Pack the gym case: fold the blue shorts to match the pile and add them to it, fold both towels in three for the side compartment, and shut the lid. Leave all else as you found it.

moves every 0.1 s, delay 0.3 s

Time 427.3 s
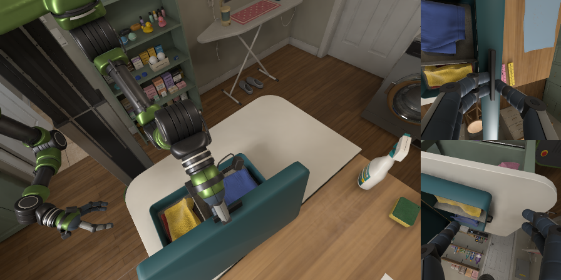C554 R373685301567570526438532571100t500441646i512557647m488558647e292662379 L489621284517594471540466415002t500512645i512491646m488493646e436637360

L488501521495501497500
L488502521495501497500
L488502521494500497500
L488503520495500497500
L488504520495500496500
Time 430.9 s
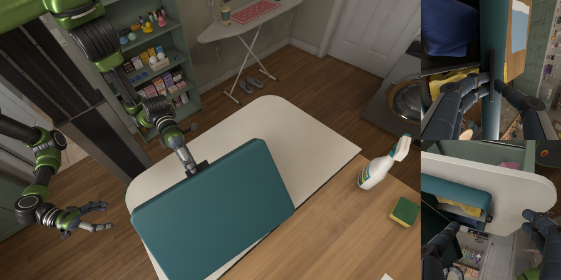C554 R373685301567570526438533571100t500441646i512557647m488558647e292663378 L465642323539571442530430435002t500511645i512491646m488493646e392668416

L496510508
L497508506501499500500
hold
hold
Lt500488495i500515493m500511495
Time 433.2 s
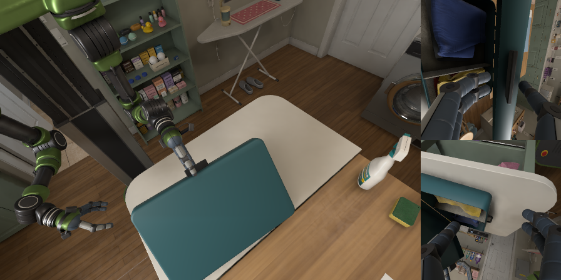C554 R373685301567570526438532571100t500441646i512557647m488558647e292663378 L463648328541571443531430435047t500556646i512491646m488492646e384668424

L500500500t500501501
Li500501500m500501500
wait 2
L499501502
L498503503500499500500
L496507505
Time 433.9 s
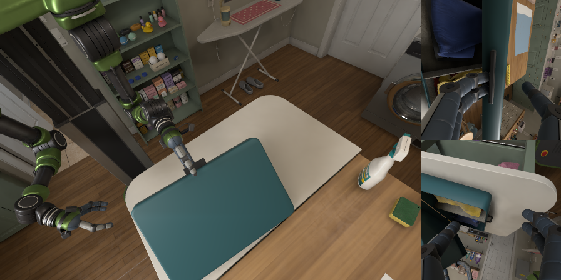C554 R373685301567570526438532571100t500441646i512557647m488558647e292663378 L463648328541571443531430435051t500559646i512490647m488492647e385668423

L494509507500498500500
L493511508
L495508506
L497504503
hold
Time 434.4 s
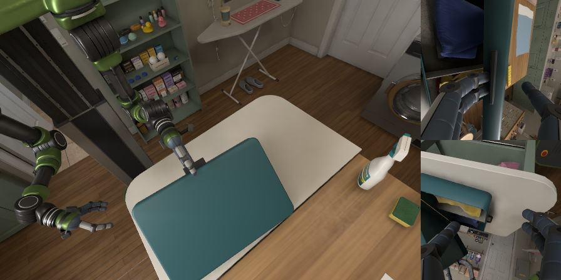C554 R373685301567570526438532571100t500441646i512557647m488558647e292663378 L462652330542571444533431436050t500559646i512491647m488493647e381667427

hold
L499501501
L498503503
L497505504500499500500
L496507505
L496510506500499500500
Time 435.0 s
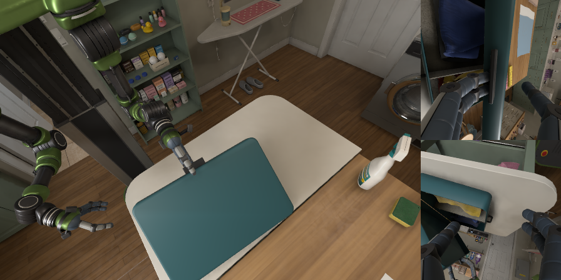C554 R373685301567570526438532571100t500441646i512557647m488558647e292663378 L461653331542571444533430436050t500559646i512491647m488493647e380666429

L495512508501499500500
L495513508
L495513508501499501500
L496513507
L496513507501499501500
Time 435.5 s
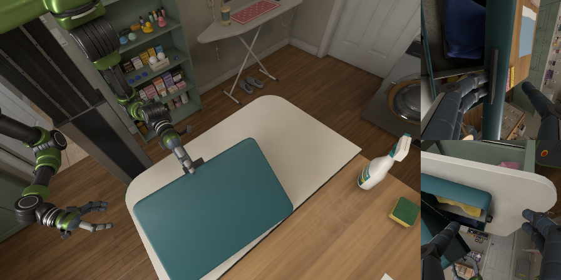C554 R373685301567570526438533571100t500441646i512557647m488558647e292663378 L459657333542572445534431436050t500559646i512491647m488493647e376665433

L496513507
L496513507501499500500
L496514507
L496514506
L496514506501499501500
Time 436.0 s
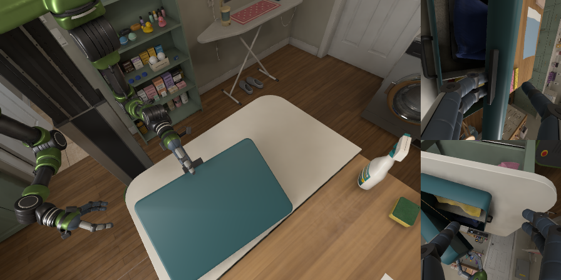C554 R373685301567570526438533571100t500441646i512557647m488558647e292663378 L458663336542573446535432436050t500559646i512491647m488493647e372663437

L496514506
L496514505
L496514505501500501500
L497514505
L497514505
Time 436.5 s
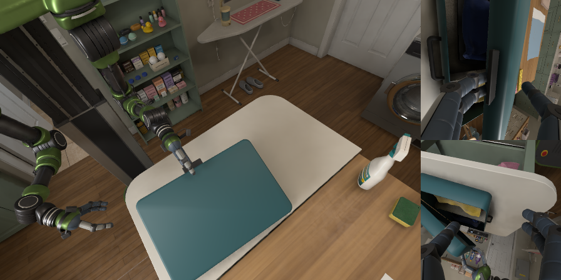C554 R373685301567570526438533571100t500441646i512557647m488558647e292663378 L456670339542574448536433435050t500559646i512491647m488493647e368662441

L497515505
L497515505501499501500
L498514505
L498514504
L498515504
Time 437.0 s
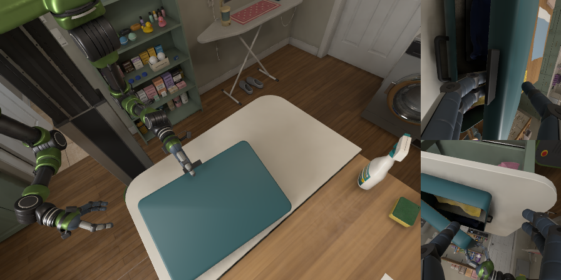C554 R373685301567570526438533571100t500441646i512557647m488558647e292663378 L455676341542575448537434435050t500559646i512491647m488492647e366660443

L497515504
L497515504501500500500
L498515503
L498515503
L498515503
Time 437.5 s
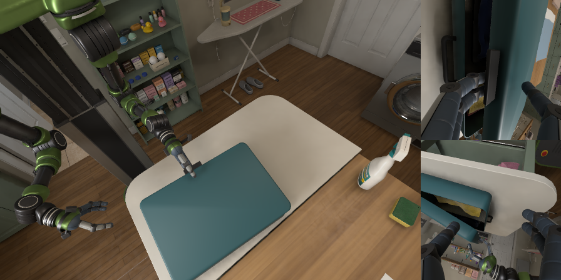C554 R373685301567570526438533571100t500441646i512557647m488558647e292663378 L454683343542575449538435434050t500559646i512491647m488493647e364659445

L498514503500500501500
L499512502
L499509501
L499506501
hold
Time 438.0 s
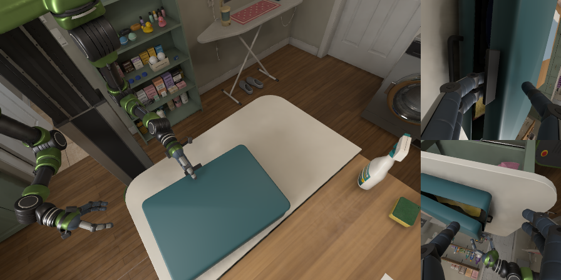C554 R373685301567570526438533571100t500441646i512557647m488558647e292663378 L453690344541576450538435434050t500559646i512491647m488492647e363659445

L500502501
hold
L500500500
hold
hold
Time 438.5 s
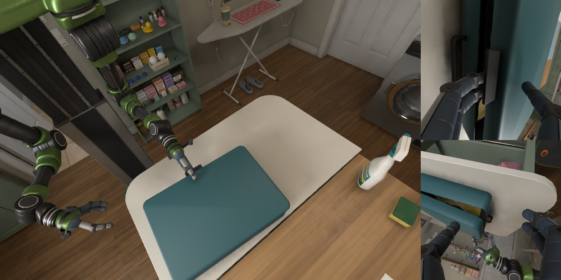C554 R373685301567570526438533571100t500441646i512557647m488558647e292663378 L453692344541576450538436434050t500559646i512491647m488492647e363658445

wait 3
L500499500
hold
hold
L500500500
L500501500
L500502500
L500503501
L499504501
L499505501
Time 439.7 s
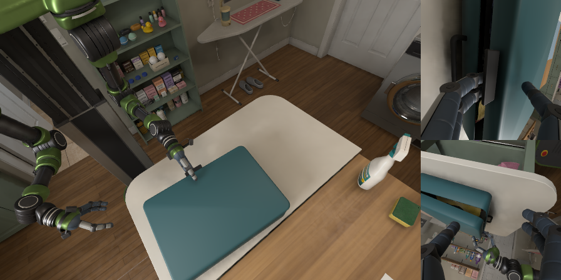C554 R373685301567570526438533571100t500441646i512557647m488558647e292663378 L453692344541576450538436434051t500559646i512490647m488492647e363659445

L499505501
L499505501
L499505501
L499506501
L499506501
